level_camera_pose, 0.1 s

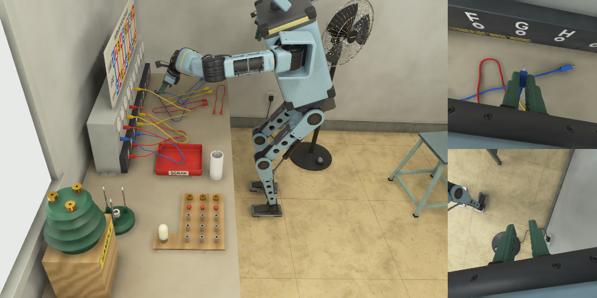R 273 1015 2326, -22 97 -12, -49 -1 87, 22. L -254 1037 1685, -49 87 3, 6 0 100, 11. Base. Camera 1117, 4 64 77, 100 -6 0
R568754831478597488451499587022 L436759671451587503506500600011 B500500500

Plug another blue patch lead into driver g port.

L431764671451587499499501600000
